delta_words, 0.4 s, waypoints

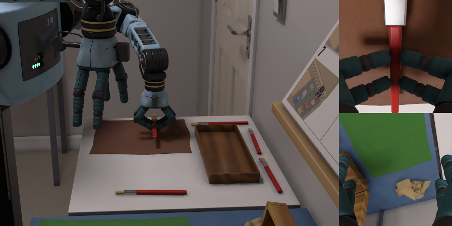R -120 355 912, 0 100 0, 27 0 96, 112, tips 19 -66 131, 19 66 131, -19 66 131, -19 -66 131. L -39 657 1500, 0 100 -1, 100 0 2, 8, tips 19 12 108, 19 -13 108, -19 -13 108, -19 12 108. Base. Camera 678, 0 37 93, 100 -1 0

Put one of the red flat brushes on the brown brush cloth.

R right 0 L right 1 down 27 away 4 ccw 1 close 8t500498499i500503498m500503498r500497498 B500500500
